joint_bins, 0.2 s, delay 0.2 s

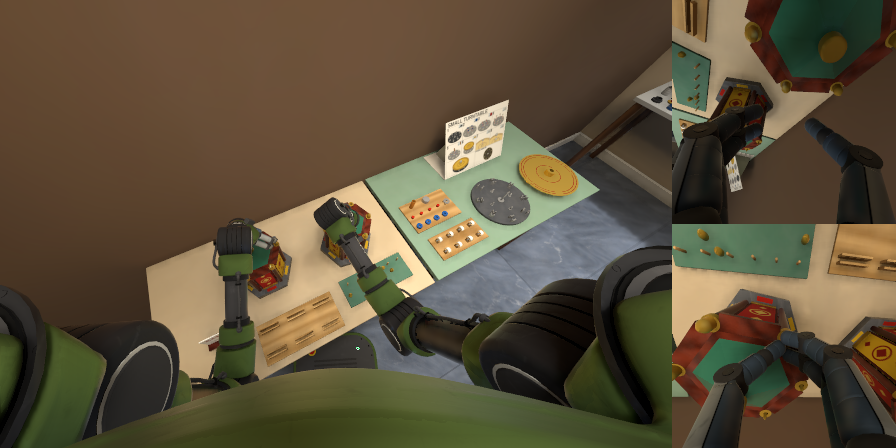R joints -29 8 95 -37 -98 -101, 491 -55 1023, -3 5 -100, -56 83 6, 0, tips 0 -7 146, 12 5 146, -12 5 146. L joints 1 -13 126 -17 -70 -122, 478 220 1099, 32 -27 -91, 64 77 0, 46, tips 0 32 146, 12 -31 146, -12 -31 147. Torso joints 834. Base. Head -3 60. Camera 98 -3 1823, 50 -3 -87, -5 -100 0

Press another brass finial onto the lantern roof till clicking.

128 128 127 128 129 128 0 128 128 128 128 128 128 128 128 128 128 128 128 128 128 128 94 128 128 128 128 128 128 128 128 128 128 128 128 128 128 128
